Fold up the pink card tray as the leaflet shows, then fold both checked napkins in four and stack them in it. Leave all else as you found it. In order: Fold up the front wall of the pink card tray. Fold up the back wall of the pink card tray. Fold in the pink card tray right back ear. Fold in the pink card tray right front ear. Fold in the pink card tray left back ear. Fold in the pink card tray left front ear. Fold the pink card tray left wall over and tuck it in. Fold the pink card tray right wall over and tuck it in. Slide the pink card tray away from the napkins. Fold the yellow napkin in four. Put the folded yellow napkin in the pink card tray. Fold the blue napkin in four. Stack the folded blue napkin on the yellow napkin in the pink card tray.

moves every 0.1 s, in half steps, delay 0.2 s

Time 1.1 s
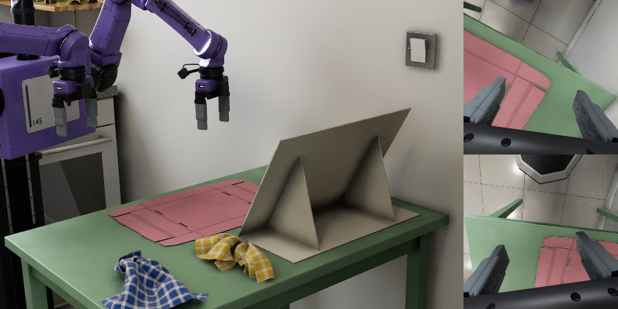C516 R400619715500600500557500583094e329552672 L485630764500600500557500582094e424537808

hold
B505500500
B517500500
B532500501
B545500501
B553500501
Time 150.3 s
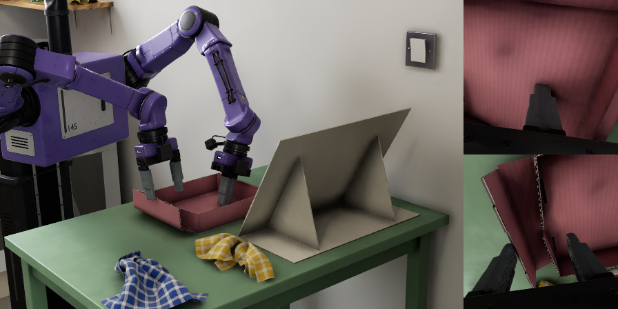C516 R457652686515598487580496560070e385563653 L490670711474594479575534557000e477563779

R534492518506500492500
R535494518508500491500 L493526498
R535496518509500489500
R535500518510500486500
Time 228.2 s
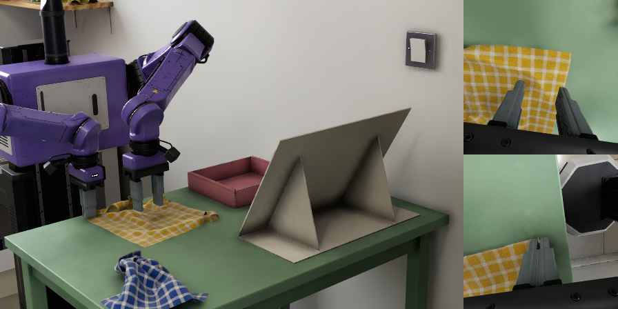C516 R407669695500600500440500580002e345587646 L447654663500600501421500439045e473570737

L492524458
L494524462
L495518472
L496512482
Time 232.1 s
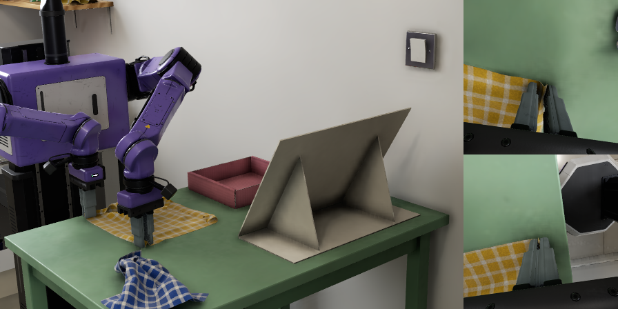C516 R407669695500600500440500580002e345587646 L445671652501600500428500431014e465584726

L500506500500502500493
hold
L498506501500500500495
hold
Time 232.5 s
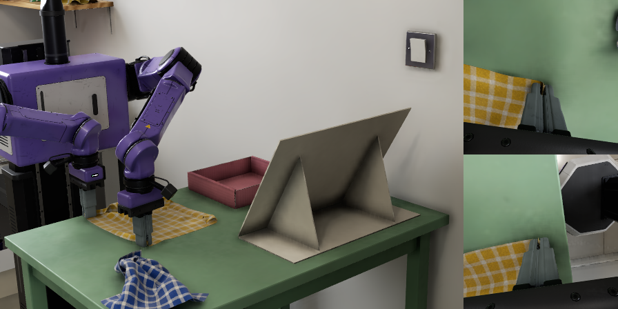C516 R407669695500600500440500580002e345587646 L445671652501600500427500431005e465584726

hold
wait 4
R500496500 L501502502
R503490501 L501496502
R505476503 L504478505
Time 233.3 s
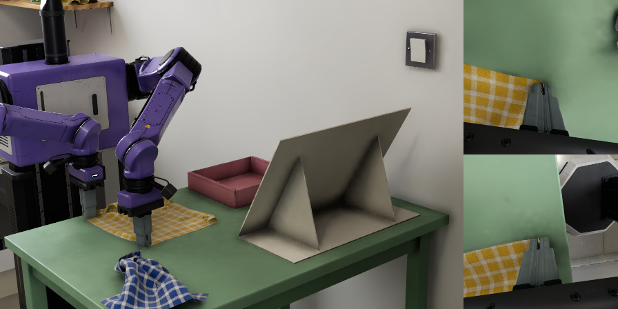C516 R407669695500600500440500580002e345587646 L445671652501600500428500431002e465584727

R508464504 L504458507
R509454503e497478505 L508444510500498500500
R509448501500496500500e496478506 L513438513500496500500
R511440496500490500500e491476505 L521434514500490500500
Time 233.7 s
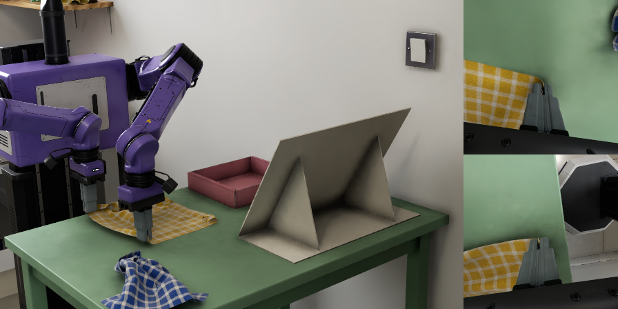C516 R408663696500600500440500580002e345584647 L446665653501600500428500431002e467580728

R511430490500484500500e488468508 L532428519501482502500
R512424485500478500500e484470508 L537422523501478502500
R511418484500474500500e482470508 L542418526500474500500
R512418485500472500500e486472509 L542418526502474499500
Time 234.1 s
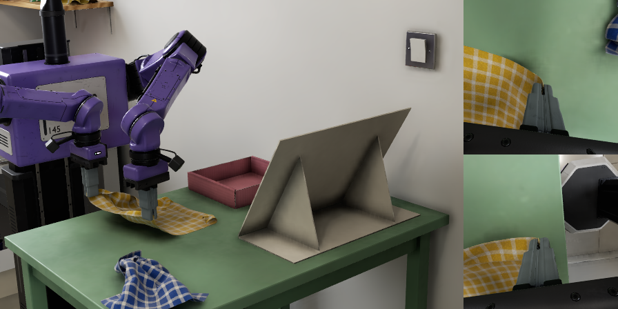C516 R410650694500600500432500573002e342579648 L452651656500600499436500423002e470572734

R511420484500474500500e489474510 L542420526502474499500
R511422484500474500500e491476509 L542420526503474501500
R513422483501474502500e495476510 L544420525500474500500
R513418483498474501500e497474511 L544418525500472500500
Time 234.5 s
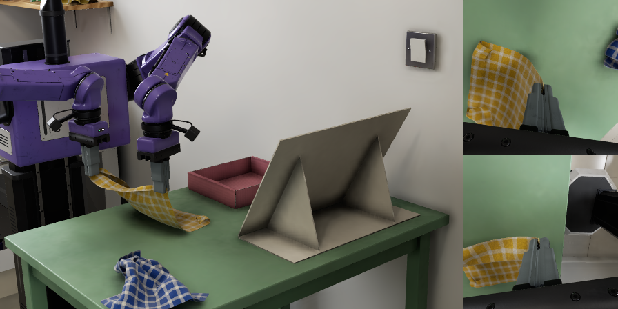C516 R412637691500600500422500563002e340574649 L458638660501600499447500415002e473563741

R513420483498472501500 L542420526502472499500
R516426473500470500500 L542426526502470499500
R520436464500468500500 L539436523502468499500
R524444452500464500500 L537444522500464500500
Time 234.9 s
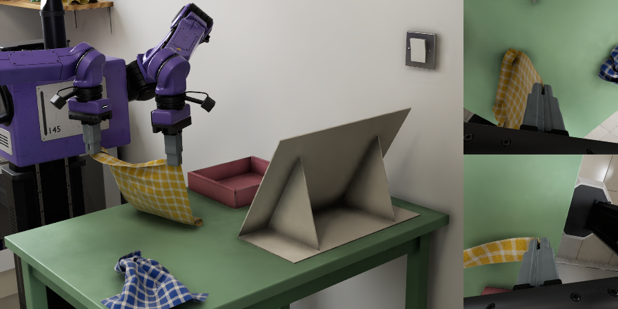C516 R415623688500600500413500548002e339570651 L466624665501600500462500407002e473557748

R527450447500462500500 L536450520501460502500
R530454444500460500500e518510496 L535452522501460502500
R530454444500460500500 L535454522502460499500
R529454442498460501500 L535452522502460499500
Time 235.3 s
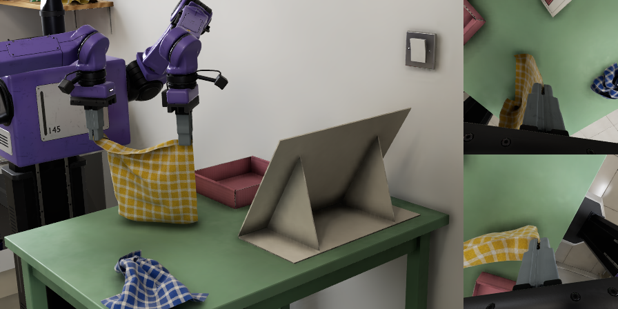C516 R419613679500600501404500527002e341569651 L473615669500600500485500401002e473553753

R531452441497460499500 L537452522502458499500
R529452442497460499500 L536450520500458500500
R529454442499460498500 L534452520500460500500
R530456444500460500500 L534456520500462500500
